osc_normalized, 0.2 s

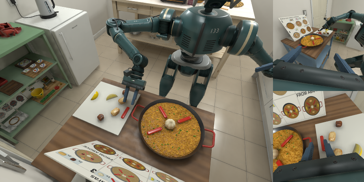R 564 -233 89, 72 1 -69, 0 -100 0, 34. L 296 321 235, 47 -82 -31, -88 -42 -22, 110. Base. Camera 939 -23 664, -60 -27 -76, -40 92 -1

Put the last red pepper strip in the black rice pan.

[0.034, -0.042, -0.135, 0.002, 0.000, -0.013, 0.39, 0.000, 0.000, 0.000, 0.000, 0.000, 0.000, -1.00, 0.000, 0.000, 0.000]
